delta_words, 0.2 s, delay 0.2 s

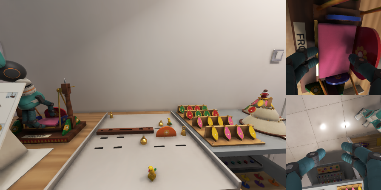R 466 -42 -207, 0 100 2, -100 0 9, 29, tips 0 -24 145, 12 23 146, -12 23 147. L -463 204 423, -2 93 36, -7 -36 93, 57, tips 0 38 146, 12 -36 147, -12 -37 147. Base. Head 46 11. Camera 285, 0 20 98, 100 0 0

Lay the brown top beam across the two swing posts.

R right 0 open 1t500500500i500500500m500500500 L left 1 away 4 close 1t500500500i500501500m500501500 B500500500 E499500
